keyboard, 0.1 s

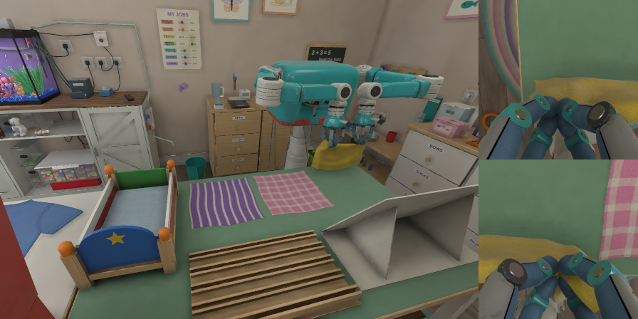R 404 396 839, 4 99 -16, -86 12 50, 5, tips 0 -10 124, 10 0 124, 0 9 124, -10 0 124. L 548 397 874, 5 98 -17, -52 -12 -85, 1, tips 0 8 124, 9 0 125, 0 -7 125, -6 0 123. Base. Camera 546, 1 50 87, 100 -3 0

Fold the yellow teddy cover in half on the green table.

R> w2 x5 L> w2 x1
